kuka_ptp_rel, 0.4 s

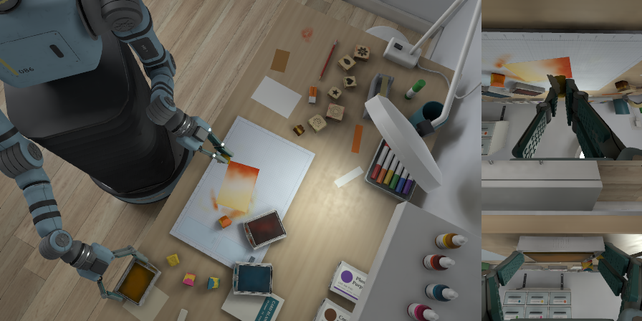R joints 41 -12 46 28 -50 -52, 607 9 21, 54 54 -64, -70 71 0, 110. L joints -8 7 135 -29 -91 39, 352 356 86, 52 55 -65, -73 69 1, 11. Torso joints 281. Camera 664 313 1087, -27 8 -96, 29 96 0

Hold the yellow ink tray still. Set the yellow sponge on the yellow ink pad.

R: GRIP(100.2)
L: PTP_REL {A1 0.94, A2 -0.02, A3 -0.30, A4 10.47, A5 5.62, A6 -11.09}
L: GRIP(10.8)
